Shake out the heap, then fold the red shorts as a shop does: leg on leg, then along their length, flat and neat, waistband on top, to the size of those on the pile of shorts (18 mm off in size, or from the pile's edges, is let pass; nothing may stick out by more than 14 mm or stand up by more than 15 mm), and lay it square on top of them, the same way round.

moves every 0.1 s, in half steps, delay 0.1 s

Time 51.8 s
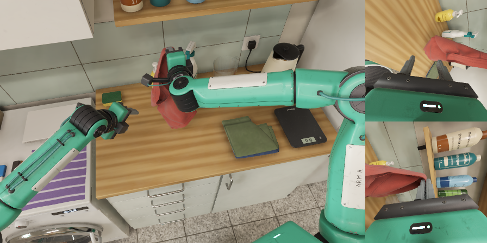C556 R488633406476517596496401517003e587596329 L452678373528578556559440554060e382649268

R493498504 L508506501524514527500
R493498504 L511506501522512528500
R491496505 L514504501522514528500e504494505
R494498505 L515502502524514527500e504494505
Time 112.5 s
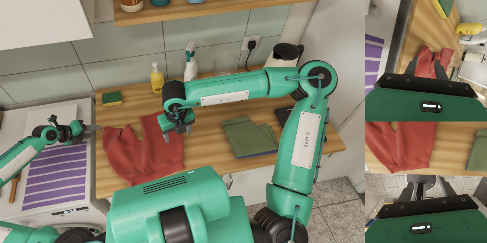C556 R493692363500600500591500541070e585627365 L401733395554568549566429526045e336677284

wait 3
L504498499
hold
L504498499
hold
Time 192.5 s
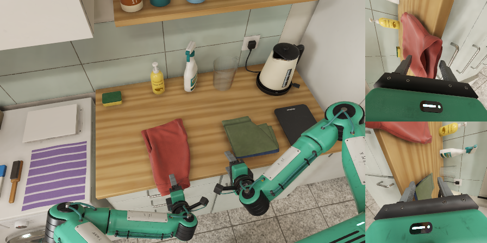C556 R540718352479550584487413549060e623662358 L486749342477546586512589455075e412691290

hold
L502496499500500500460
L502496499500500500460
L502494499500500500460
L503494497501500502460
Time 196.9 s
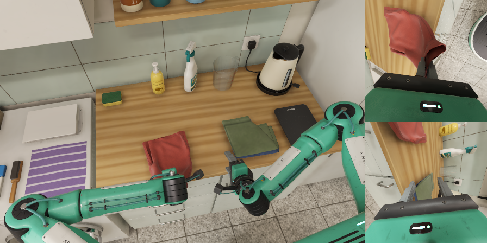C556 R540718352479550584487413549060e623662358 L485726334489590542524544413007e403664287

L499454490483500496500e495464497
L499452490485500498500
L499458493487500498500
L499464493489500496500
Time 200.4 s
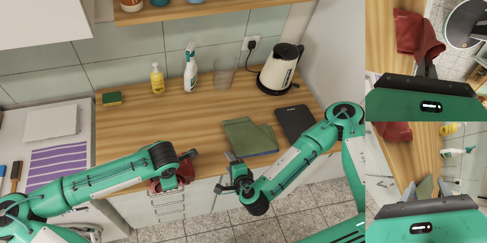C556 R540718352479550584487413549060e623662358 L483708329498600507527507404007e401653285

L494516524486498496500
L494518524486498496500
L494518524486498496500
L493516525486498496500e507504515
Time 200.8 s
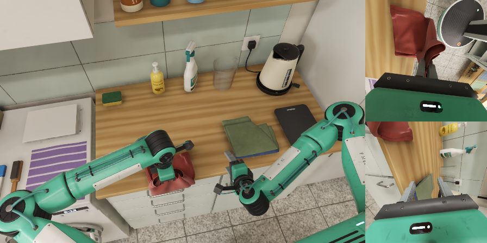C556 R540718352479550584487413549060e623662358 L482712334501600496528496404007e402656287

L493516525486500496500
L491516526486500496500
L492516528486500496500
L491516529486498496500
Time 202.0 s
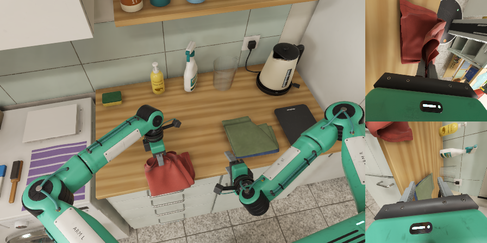C556 R540718352479550584487413549060e623662358 L475723352510594466527465411007e411663300

L493522525486500496500e528508532
L493522525486500496500e528516529
L493522525486498496500e530518532
L493522525485498495500
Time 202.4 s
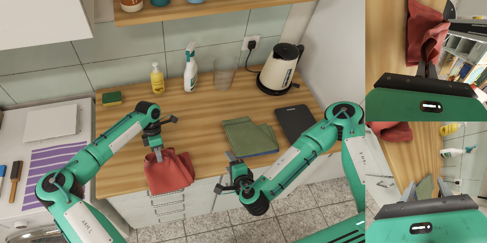C556 R540718352479550584487413549060e623662358 L473729359514588455527453416007e416665305

L493524525488500495500
L493524522488500495500
L493526522486500496500
L493526522486500496500
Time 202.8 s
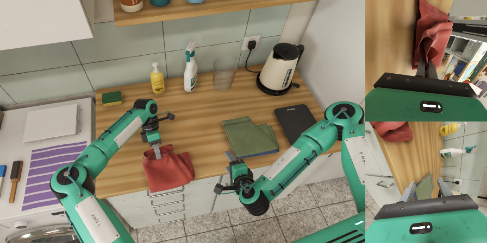C556 R540718352479550584487413549060e623662358 L471734364518583446525444421007e422669310

L494526521486500496500
L496522517489498496500
L496516514493498498500
L497510508494500500500
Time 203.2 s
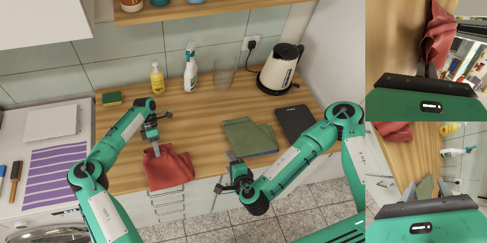C556 R540718352479550584487414549060e623662358 L470740369521576439524436427007e429674316

L500506503
hold
L502498499500500500500
L500498497
hold
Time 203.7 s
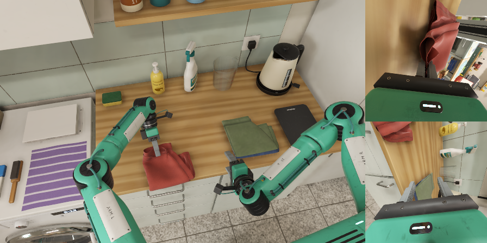C556 R540718352479550584487413549060e623662358 L469741370520575437524434429007e433675318

hold
hold
L498498501500500500528
L497498503
hold
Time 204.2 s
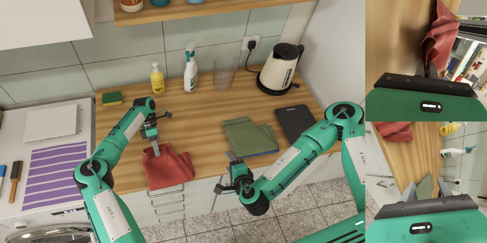C556 R540718352479550584487413549060e623662358 L469741370521575437524434429021e433675318

L502496499
L501496502
L501496507
L497496518
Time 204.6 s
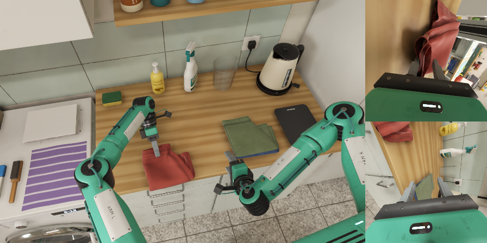C556 R540718352479550584487413549060e623662358 L468741371521575437523434429035e433675318

L492496531503500500500
L486492542504500502500
L483488544504500502500
L486484536504500502500
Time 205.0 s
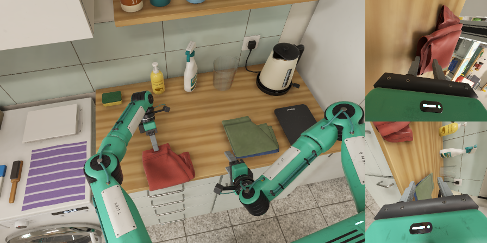C556 R540718352479550584487413549060e623662358 L466740379520576438524435428035e439675322

L488480526505500503500e534482518
L492470518512500505500
L495460512517502507500
L495454507518502506500
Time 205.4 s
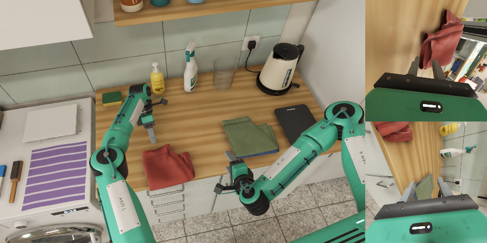C556 R540718352479550584487413549060e623662358 L464736384519580443525440424035e444671325

L495448507518502506500
L494448505518502506500
L497452503518502506500
L499460498517500504500
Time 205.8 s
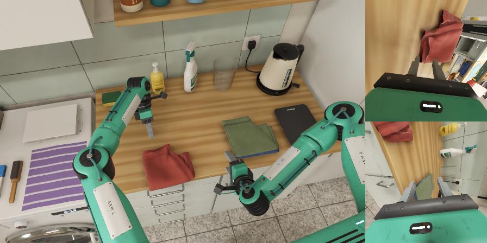C556 R540718352479550584487413549060e623662358 L462726386514587454526451417035e436665322

L499466496517500504500
L499468490518500506500e469474479
L502468485517500507500
L504470480517500507500
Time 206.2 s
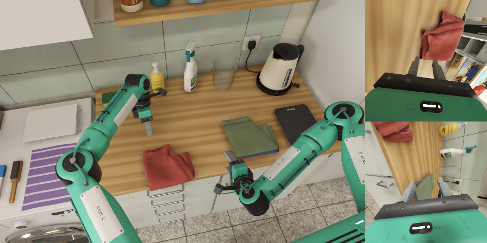C556 R540718352479550584487414549060e623662358 L462719385511593465527464411035e428659317

L506472476517500504500
L506472471517500504500
L507472465517502504500
L508474461518502506500
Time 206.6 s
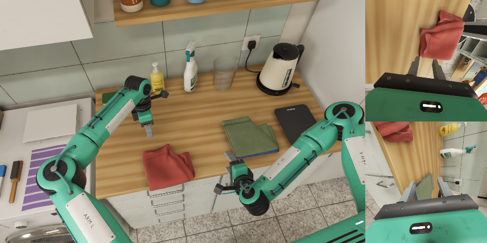C556 R540718352479550584487413549060e623662358 L463713381507597477528476407035e420655310

L510478457518500506500
L513478454517500504500
L515480450515500505500e471488464
L514484446515500505500e472484461
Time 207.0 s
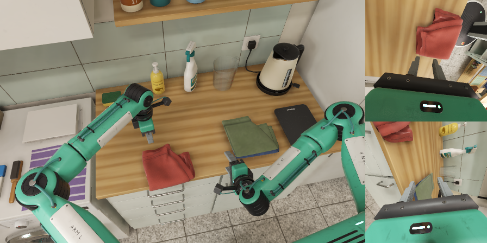C556 R540718352479550584487413549060e623662358 L465709372503599490528490405035e412653301

L514488446515500505500
L512490450514502504500
L511492458511502504500
L509494471507500502500
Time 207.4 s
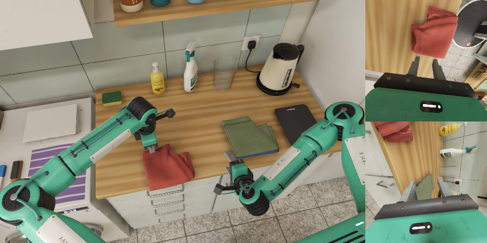C556 R540718352479550584487413549060e623662358 L467707361500600501528501404035e405650292

L508496482504500502500
L505498490
hold
hold
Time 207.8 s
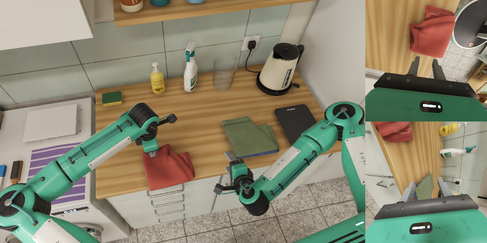C556 R540718352479550584487413549060e623662358 L468706358498600504528505404035e404650290

hold
R500498497500500500510 L502500493503500500535
R496500495 L502502487
R489504491 L503508476507500502500
R484506488 L502514469511500504500
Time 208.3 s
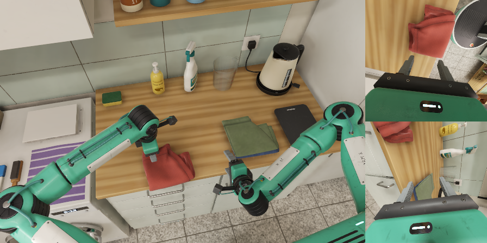C556 R539718352479550584487414549070e622662358 L468707357498600506528506404070e403650288

R477508486 L501520459514500504500
R471510482 L503522452517502504500
R471512482501500502500 L502526451518502506500
R470514481e462516499 L502526453519500507500
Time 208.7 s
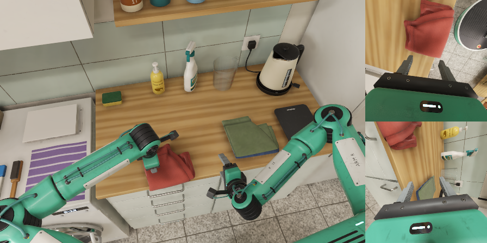C556 R534720350479550584487414549070e616666358 L468711349496599515527516405070e399653282

R471514482e465514499 L503528458519500507500
R473514484e462514496 L505526464521502506500
R474514483 L504528468518502506500
R474514483 L503528473518500506500
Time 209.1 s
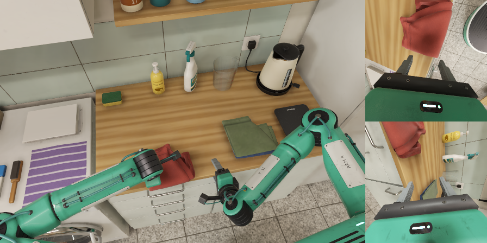C556 R527724346479550584488413548070e607669357 L468718340491595531525532409070e396656274

R476514484 L504530478520500504500
R476516484501500502500 L506530479521502506500
R477516483 L504530480521502506500
R476516484501500502500 L504530480519500507500
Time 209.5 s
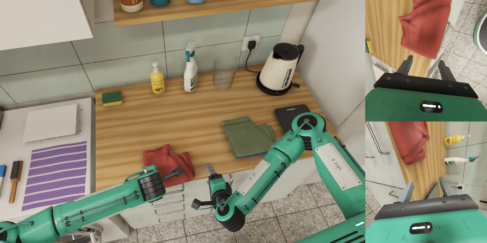C556 R521727343479549584488413548070e600673356 L468724335488589544523546414070e394660269

R477518486 L504530483518500506500
R478518487503498500500 L505530485520502504500e501520492
R478518487 L504528489521500506500
R478518487503500500500 L502526490521500506500
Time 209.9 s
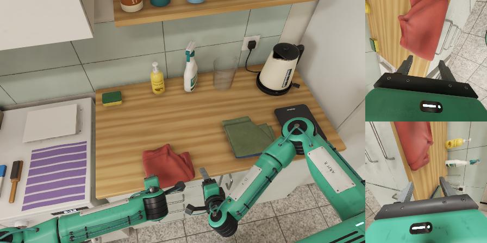C556 R517730341478548585488412547070e594678354 L469730333486582555521557420070e394665267

R478518487501500502500 L502524493520502504500
R478516490503500503500e472510490 L502522496520502504500
R479516491504500502500 L503518497519500507500
R479516491504500502500 L503518500519500507500
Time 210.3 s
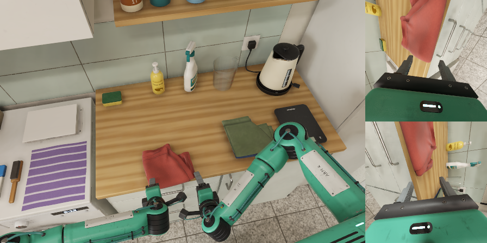C556 R511735338478546586489411545070e588681352 L469736331483572568518570431070e394670265

R479516491504500502500 L503518500521500506500
R478516493504500502500 L502516499520500504500
R479516494504500502500 L502512499520500504500
R481514493504500502500 L501512502518500506500
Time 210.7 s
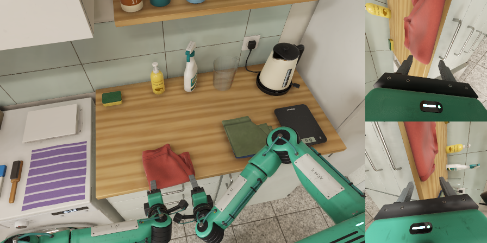C556 R506739337478543587490410542070e582684349 L469740332481560577515580441070e395676266

R485512495 L501510502517500504500
R488510495503500500500 L503506500514500504500
R492506497 L502504499510500502500
R496504498 L502502499504500502500
